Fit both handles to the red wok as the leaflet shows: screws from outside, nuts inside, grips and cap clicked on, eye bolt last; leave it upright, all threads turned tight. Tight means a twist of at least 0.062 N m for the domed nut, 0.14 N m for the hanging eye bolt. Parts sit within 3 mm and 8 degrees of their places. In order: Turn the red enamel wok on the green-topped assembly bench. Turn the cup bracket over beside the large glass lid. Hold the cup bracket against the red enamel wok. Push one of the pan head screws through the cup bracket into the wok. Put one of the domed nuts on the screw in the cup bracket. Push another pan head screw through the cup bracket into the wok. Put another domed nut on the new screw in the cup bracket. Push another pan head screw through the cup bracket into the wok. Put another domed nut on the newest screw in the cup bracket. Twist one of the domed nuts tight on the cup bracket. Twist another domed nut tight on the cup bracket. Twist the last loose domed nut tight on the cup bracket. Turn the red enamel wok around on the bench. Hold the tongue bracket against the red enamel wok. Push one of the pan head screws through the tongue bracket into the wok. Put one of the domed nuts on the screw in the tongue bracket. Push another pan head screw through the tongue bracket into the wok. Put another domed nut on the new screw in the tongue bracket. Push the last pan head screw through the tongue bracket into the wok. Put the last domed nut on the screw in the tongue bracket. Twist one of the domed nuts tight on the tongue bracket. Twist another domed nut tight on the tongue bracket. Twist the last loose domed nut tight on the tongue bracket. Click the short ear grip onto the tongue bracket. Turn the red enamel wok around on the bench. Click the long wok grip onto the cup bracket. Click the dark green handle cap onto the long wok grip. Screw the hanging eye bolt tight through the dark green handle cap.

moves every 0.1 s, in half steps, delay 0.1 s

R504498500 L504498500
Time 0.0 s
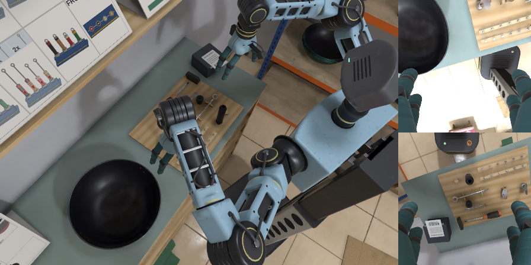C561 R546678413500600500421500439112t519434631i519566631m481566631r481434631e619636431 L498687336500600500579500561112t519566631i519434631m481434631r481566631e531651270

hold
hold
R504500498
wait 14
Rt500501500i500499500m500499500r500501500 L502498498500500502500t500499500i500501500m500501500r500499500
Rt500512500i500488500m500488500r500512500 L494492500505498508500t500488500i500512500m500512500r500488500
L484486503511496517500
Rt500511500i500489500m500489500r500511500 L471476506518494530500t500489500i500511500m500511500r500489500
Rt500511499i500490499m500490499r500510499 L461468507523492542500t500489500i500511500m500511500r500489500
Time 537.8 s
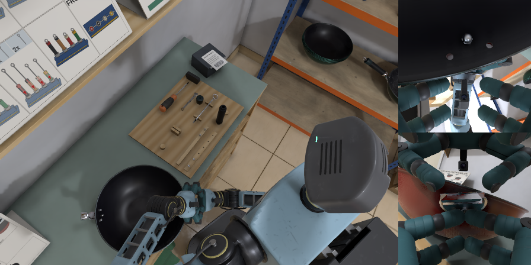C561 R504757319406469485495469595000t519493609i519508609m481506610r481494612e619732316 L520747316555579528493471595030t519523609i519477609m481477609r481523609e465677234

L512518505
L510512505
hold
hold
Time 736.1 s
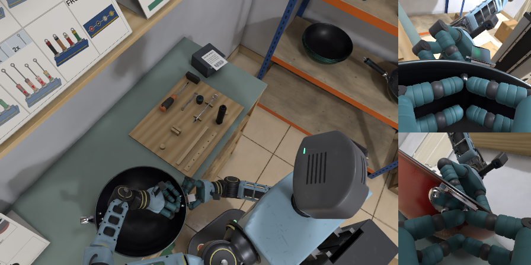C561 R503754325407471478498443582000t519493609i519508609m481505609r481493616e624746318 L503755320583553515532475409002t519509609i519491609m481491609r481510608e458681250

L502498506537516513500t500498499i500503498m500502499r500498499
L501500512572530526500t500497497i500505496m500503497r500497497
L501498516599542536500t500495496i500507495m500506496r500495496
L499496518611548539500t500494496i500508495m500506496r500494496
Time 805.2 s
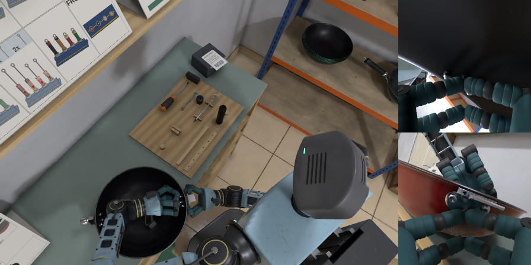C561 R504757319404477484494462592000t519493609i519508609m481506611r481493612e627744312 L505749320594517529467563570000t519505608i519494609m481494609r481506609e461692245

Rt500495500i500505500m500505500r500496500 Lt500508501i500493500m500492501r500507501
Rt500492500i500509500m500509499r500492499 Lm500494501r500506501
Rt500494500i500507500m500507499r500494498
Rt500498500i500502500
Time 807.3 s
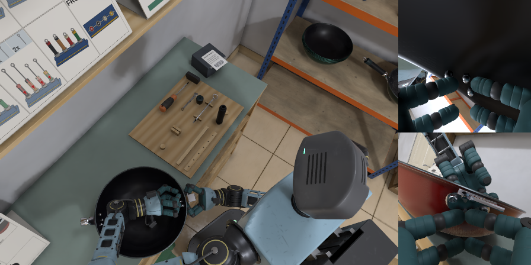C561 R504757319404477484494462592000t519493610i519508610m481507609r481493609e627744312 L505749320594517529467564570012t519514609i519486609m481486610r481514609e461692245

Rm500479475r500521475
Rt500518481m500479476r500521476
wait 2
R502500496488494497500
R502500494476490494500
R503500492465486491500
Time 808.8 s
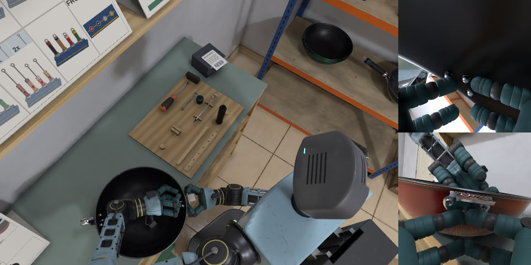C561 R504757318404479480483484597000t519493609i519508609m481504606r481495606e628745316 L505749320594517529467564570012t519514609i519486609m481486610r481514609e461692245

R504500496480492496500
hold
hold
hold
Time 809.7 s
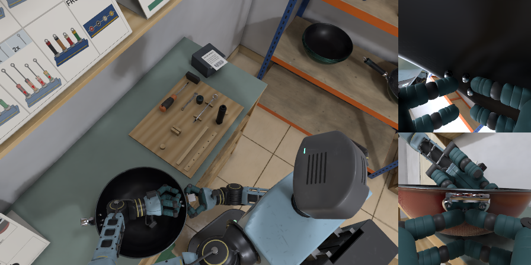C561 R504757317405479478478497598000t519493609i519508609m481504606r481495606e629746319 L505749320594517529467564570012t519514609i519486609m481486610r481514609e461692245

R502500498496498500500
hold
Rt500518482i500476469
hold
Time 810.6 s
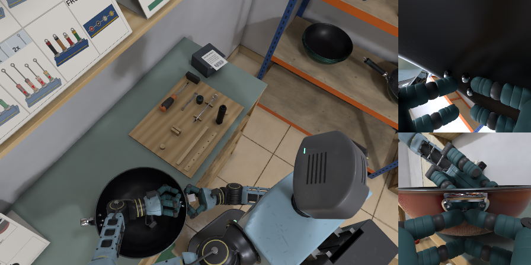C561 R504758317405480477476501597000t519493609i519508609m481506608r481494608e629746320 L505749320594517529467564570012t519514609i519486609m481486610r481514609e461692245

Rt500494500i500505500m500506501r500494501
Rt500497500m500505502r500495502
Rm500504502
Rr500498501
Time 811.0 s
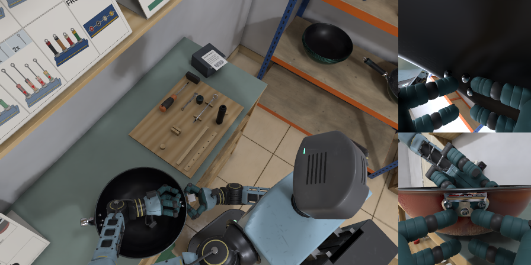C561 R504758317405479477476501597012t519486609i519514609m481511607r481488607e629746320 L505749320594517529467564570012t519514609i519486609m481486610r481514609e461692245

hold
L496500500486494497500
L482498501463484491500
R504500500 L476500502439474487500
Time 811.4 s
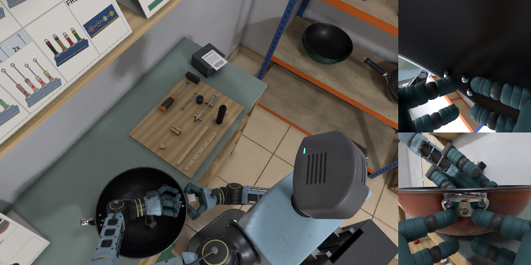C561 R504758317405479477476501597013t519485609i519514609m481514609r481486608e629746320 L505749320594517529467565569012t519514609i519486609m481486610r481514609e461692245

R506500500 L480504502425470484500
R514502501 L490508503421468482500
R524504504 L496510504419466481500
R535504509e528496506 L496504502421466488500
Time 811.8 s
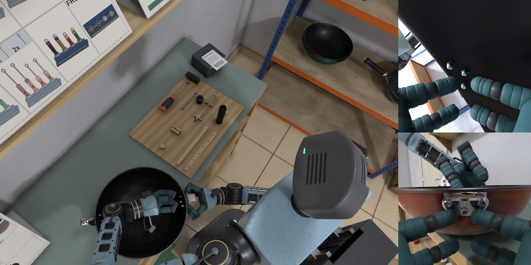C561 R505758317405479477476501597013t519485609i519514609m481514609r481486608e629746320 L501750321591521536466587536012t519514609i519486609m481486610r481514609e461690242

R547500514e539494509 L494490500424468498500
R559486521e555492514 L494478498429472504500
R566466531e566488521 L494468498436474501500
R569444544e576484532 L496470498450480498500
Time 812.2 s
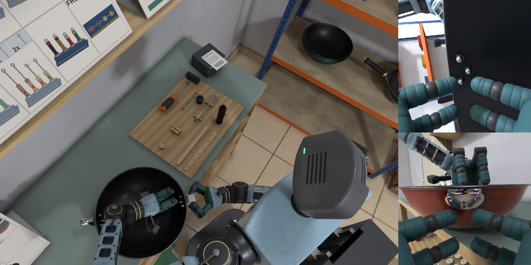C561 R511758319405480477476501597013t519485609i519514609m481514609r481486608e635745321 L500750321585534540467594490012t519514609i519486609m481486610r481514609e463687237

R570428554e579480543 L498480498468486495500
R564426553e573478544
R554436547e559478537
R538452531e540482525 L502498500
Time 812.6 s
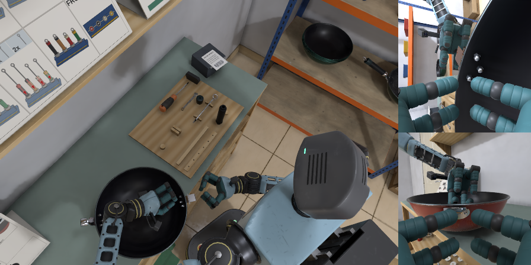C561 R522748327405480477476501597013t519485609i519514609m481514609r481486608e648742327 L499746321582542540470589466012t519514609i519486609m481486610r481514609e464685234

R523472518e521490512
Re508496503
hold
hold
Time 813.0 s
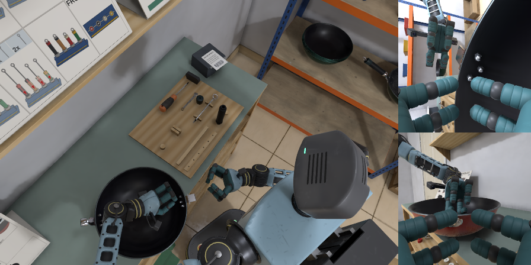C561 R526743331405480477476501597013t519485609i519514609m481514609r481486608e653740331 L499746321582542540471589466012t519514609i519486609m481486610r481514609e464684234

hold
Rm500500501r500499501
Rt500494508i500506507m500506508r500494508
Rt500480518i500521518m500521519r500478519
Rt500462522i500540522m500540522r500460522
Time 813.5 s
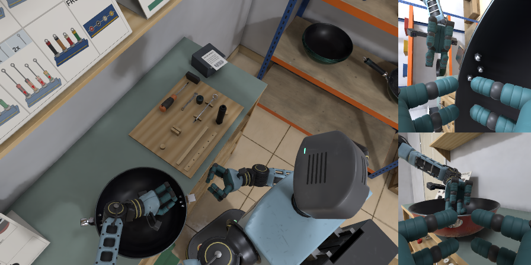C561 R526742331405479477476501597015t519484611i519515611m481515611r481485610e653740331 L499746321582542540471589466012t519514609i519486609m481486610r481514609e464684234

Rt500457514i500541516m500541516r500459516
Rt500471504i500534505m500534505r500466505
Rt500484499
hold
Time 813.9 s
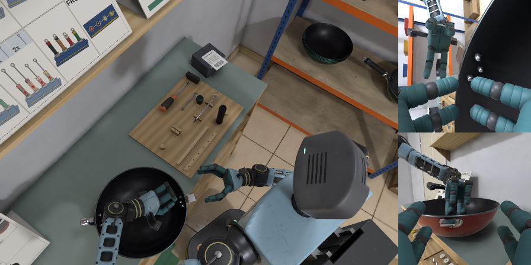C561 R526742331405479477476501597101t519440632i519557632m481557633r481443632e653740331 L499746321582542540471589466012t519514609i519486609m481486610r481514609e464684234

hold
R511500515506502495500t500505500i500494500m500495500r500506500
R520500532517504487500t500512500i500488500m500488500r500512500
R534498557530506476500i500488500r500512500
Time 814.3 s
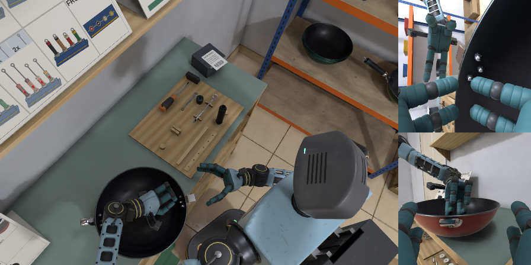C561 R527743331405480477476501597112t519435631i519564631m481565631r481435631e653740331 L499746321582542540471589466012t519514609i519486609m481486610r481514609e464684234

R542498576541506469500t500511500i500489500m500490500r500511500
R549496588547506464500t500511500i500489500m500490500r500511500
R551496594551506466500t500511500i500488500m500489500r500511500
R552496597553510470500t500511500i500489500m500490500r500511500
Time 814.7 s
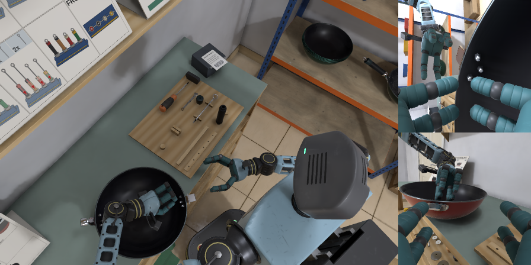C561 R532743341403500477478486596084t519450632i519550631m481551632r481450631e661732350 L499746321582542540471589466012t519514609i519486609m481486610r481514609e464684234

R552496597556514478500t500511500i500489500m500490500r500511500
R554496597558518483500t500511500i500488500m500490500r500511500e527372590
R555498595559518487500t500511500i500488500m500489500r500512500e528392550
R555502593561516489500t500512500i500488500m500489500r500512500
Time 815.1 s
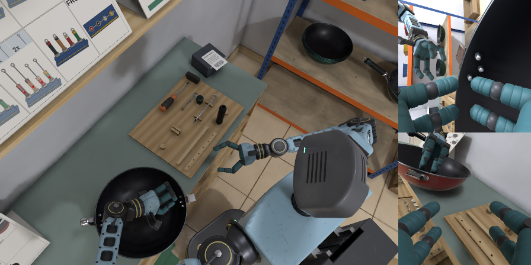C561 R540743357403519487480460589057t519464632i519537631m481540632r481462631e666711374 L499746321582542540471589466012t519514609i519486609m481486610r481514609e464684234

R555504593563512493500t500505500i500493500m500488500r500511500
R555504593562510501500t500506500i500494500m500494500r500506500
R555504591562506505500i500496499m500494499r500505499
R557504589561502509500t500505499i500494499m500494499r500505499
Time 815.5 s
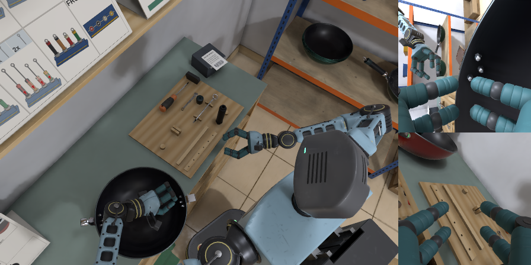C561 R547743371403526500483436575038t519473632i519527631m481528632r481474632e671697377 L499746321582542540471589466012t519514609i519486609m481486610r481514609e464684234

R557504589563500509500t500510497i500485496m500485496r500515496
R557504589561494511500t500501500i500499500m500498500r500501500
R559504589559490511500r500497501
R559504589559484511500t500495501
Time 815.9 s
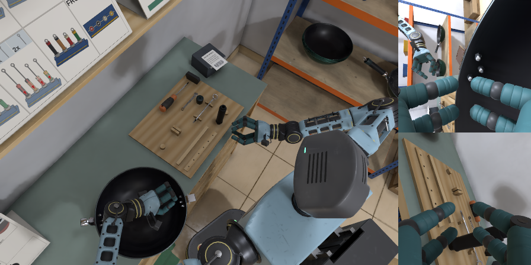C561 R557744388402518510488412546019t519482630i519517629m481518630r481484629e673689378 L499746321582542540471589466012t519514609i519486609m481486610r481514609e464684234

R561504589557480511500
R561504589555478509500t500499500
R561504589554474504500
R561502589550470498500
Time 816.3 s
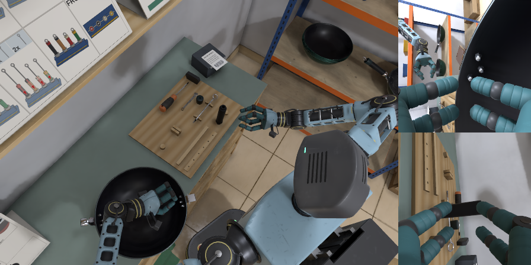C561 R567744403401509505491401514029t519477631i519522631m481523631r481477631e673687378 L499746321582542540471589466012t519514609i519486609m481486610r481514609e464684234

R563500589549468492500
R563500589545466488500
R563502587543466483500
R565500588540466475500
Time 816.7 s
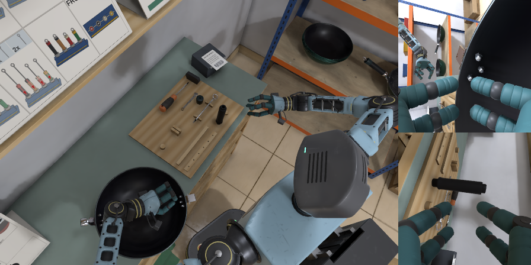C561 R576744417401512490490402485030t519477631i519523631m481523631r481477631e672689379 L499746321582542540471589466012t519514609i519486609m481486610r481514609e464684234

R565500588537468467500
R565498588535472459500
R563498585532474454500
R563496583528478452500
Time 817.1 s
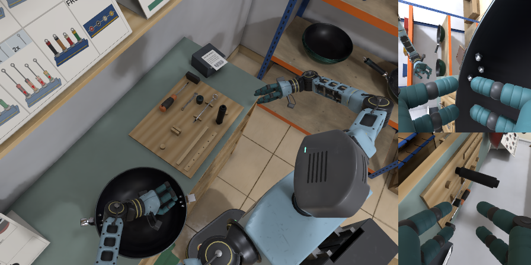C561 R587745431408530476480410462030t519477631i519523631m481523631r481477631e668694382 L499746321582542540471589466012t519514609i519486609m481486610r481514609e464684234

R562496581524482448500
R558494577523490444500
R556496573521496441500
R555494569519502439500
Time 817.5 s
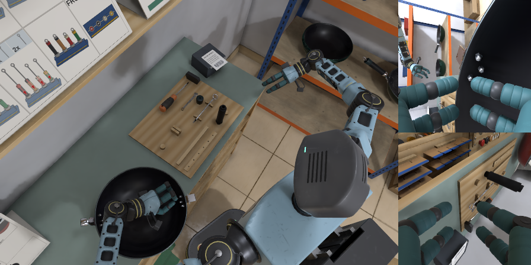C561 R598746444423557473462424447030t519477631i519523631m481523631r481477631e661696387 L499746321582542540471589466012t519514609i519486609m481486610r481514609e464684234

R553496568519504439500
R553494568517510439500
R551496566513516439500
R551496564511522439500
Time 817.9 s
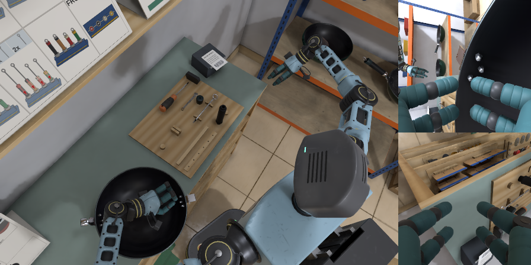C561 R607746455446582480440446441030t519477631i519523631m481523631r481477631e655694392 L499746321582542540471589466012t519514609i519486609m481486610r481514609e464684234

R549496562511528439500
R547496562513532439500
R545496562515532441500
R540496553514528449500
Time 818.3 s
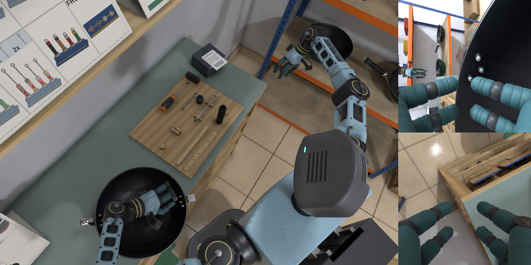C561 R617747466474596490418472450030t519477631i519523631m481523631r481477631e647691396 L499746321582542540471589466012t519514609i519486609m481486610r481514609e464684234

R531496543513522459500
R518496526510514473500
R507496513
hold
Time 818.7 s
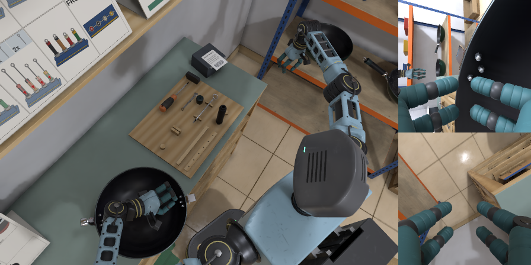C561 R623746474497600498408497461030t519477631i519523631m481523631r481477631e640689399 L499746321582542540471589466012t519514609i519486609m481486610r481514609e464684234

hold
hold
hold
hold
R498498496
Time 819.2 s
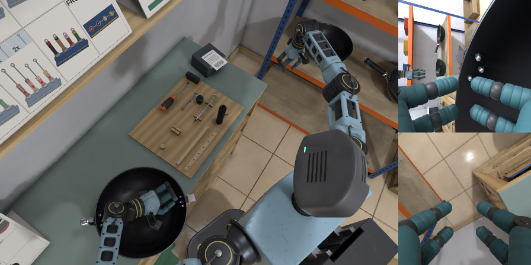C561 R623746475500600500408500462030t519477631i519523631m481523631r481477631e639689400 L499746321582542540471589466012t519514609i519486609m481486610r481514609e464684234

R496500496
hold
hold
hold
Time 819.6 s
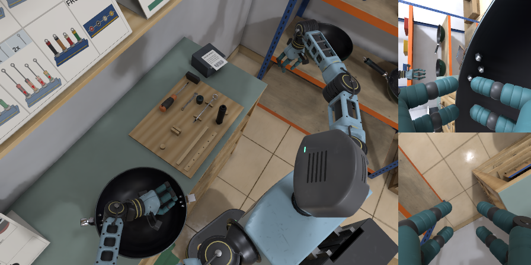C561 R623746475500600500408500462030t519477631i519523631m481523631r481477631e639689400 L499746321582542540471589466012t519514609i519486609m481486610r481514609e464684234

R500498496
hold
R500494496
R500468498
R500438498
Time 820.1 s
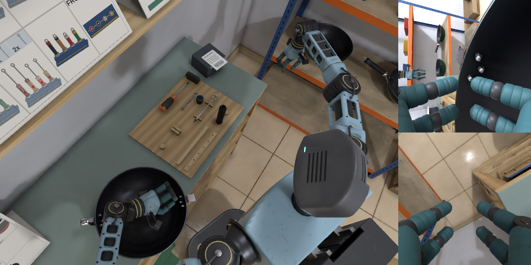C561 R623746474500600500408500462030t519477631i519523631m481523631r481477631e640689399 L499746321582542540471589466012t519514609i519486609m481486610r481514609e464684234

R500438498
R500458496
hold
hold
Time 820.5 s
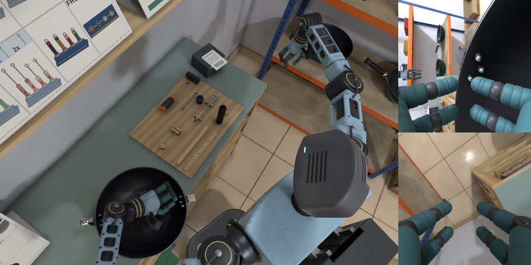C561 R623738474500600500408500462030t519477631i519523631m481523631r481477631e640686400 L499746321582542540471589466012t519514609i519486609m481486610r481514609e464684234

hold
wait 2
L502500500500502500500 B500500502
L504500504 B500500504
L503500508500504500500 B500500506
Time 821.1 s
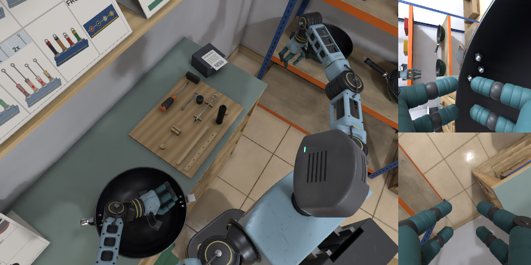C561 R622738474500600500408500461030t519477631i519523631m481523631r481477631e640686400 L499746321582542540471589466012t519514609i519486609m481486610r481514609e464684234

L505498510 B500500507
L507498513500504500500 B500501509
L509498513500504500500 B500501511
L509500515500506500500 B500501512
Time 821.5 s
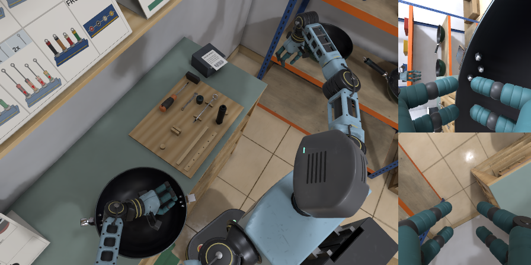C561 R618738475500600500409500460030t519477631i519523631m481523631r481477631e637686401 L499746321582542540471589466012t519514609i519486609m481486610r481514609e464685233

L509500519500508500500 B499500514
L510500523500508500500 B499500515
L512498525502508500500 B500501516
L514498525502508500500 B500501517
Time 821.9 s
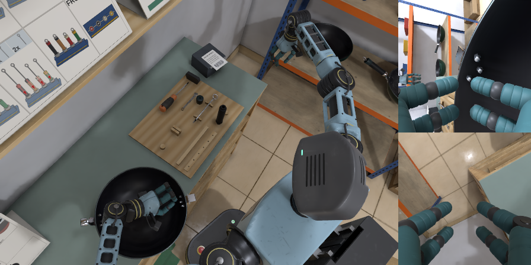C561 R611738476500600500410500456030t519477631i519523631m481523631r481477631e633686403 L499746320582542540471589466012t519514609i519486609m481486610r481514609e464686232

L512500527500508500500 B500501519
L514500529500510500500 B499501521
L518498532500510500500 B500501521
L517498534500512500500 B499501522
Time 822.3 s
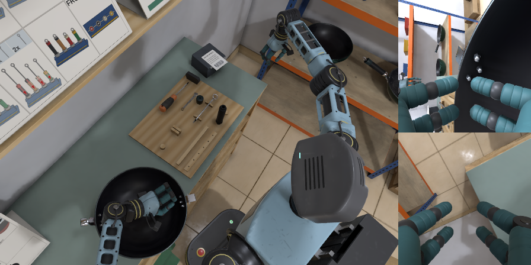C561 R600738477500600500413500451030t519477631i519523631m481523631r481477631e626686405 L499746320582542540471589466012t519514609i519486609m481486610r481514609e465687231

L517498536500512502500e484504551 B500501523
L517500537500512502500e484504553 B499501524
L517500537500512500500e484502555 B500501524
L519500538500512500500 B499501525
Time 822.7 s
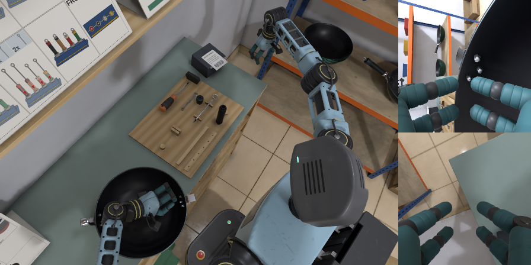C561 R589738477500600500416500446030t519477631i519523631m481523631r481477631e618686407 L499746320582542540471589466012t519514609i519486609m481486610r481514609e465688231

L519498538502512500500 B500501525
L521498540502512500500 B499501526
L521498540502512500500 B500501526
L521500540500512500500 B499501526
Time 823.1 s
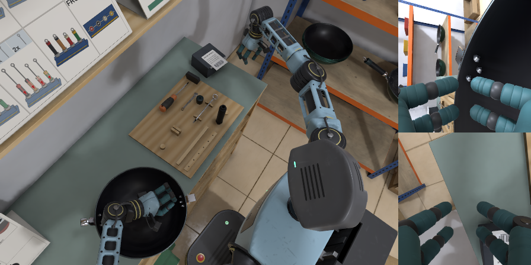C561 R573738477500600500420500440030t519477631i519523631m481523631r481477631e609686409 L499746320582542540471589466012t519514609i519486609m481486610r481514609e466689230

L519500540500512500500 B500501525
L519500540500512502500 B499501525
L519498540500512502500 B500501525
L519498538500512502500 B499501525
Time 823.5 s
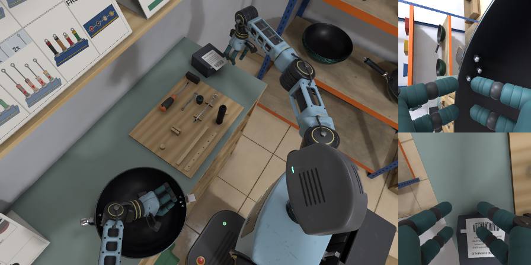C561 R559738475500600500425500434030t519477631i519523631m481523631r481477631e600686410 L499746320582542540471589466012t519514609i519486609m481486610r481514609e468691230

L519498538500512500500 B500501525
L519500538500512500500 B500501524
L519500536500512500500 B500501523
L517500536500512500500 B499501522
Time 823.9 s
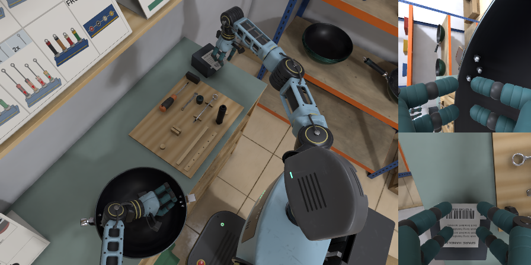C561 R545738472500600500430500429030t519477631i519523631m481523631r481477631e590686410 L499746320582542540471589466012t519514609i519486609m481486610r481514609e470692230

L517498534502510500500 B499501522
L518498532502510500500 B500501521
L516498529502510500500 B500501519
L514500527500510500500 B500501518
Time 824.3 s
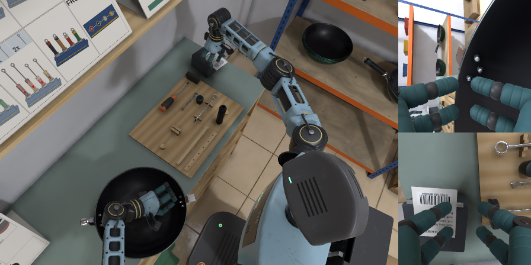C561 R535738470500600500434500425030t519477631i519523631m481523631r481477631e582686410 L499746320582542540471589466012t519514609i519486609m481486610r481514609e473693230

L512500525500508502500 B499501517
L514498523500508502500 B499501516
L512498521 B500501514
L511498519500506500500 B500500512
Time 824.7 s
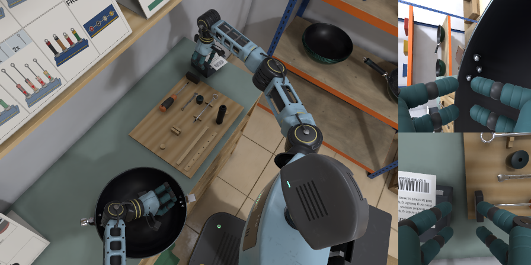C561 R524738466500600500438500421030t519477631i519523631m481523631r481477631e576686409 L499746321582542540471589466012t519514609i519486609m481486610r481514609e475694231

L509500517500506500500 B500500511
R502498498 L509500515 B500500510
L509498511500504500500 B500501508
L505498506 B500500506
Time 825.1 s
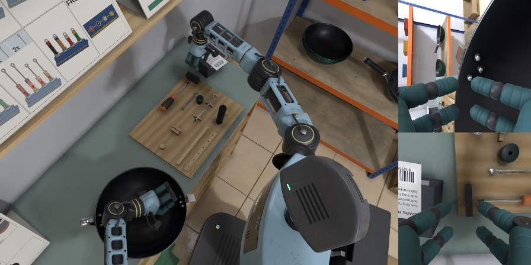C561 R518738464500600500441500420030t519477631i519523631m481523631r481477631e572686409 L499746321582542539471589466012t519514609i519486609m481486610r481514609e477694232

L506498504 B500500504
L504500502500502500500 B500500503
L502500502
hold
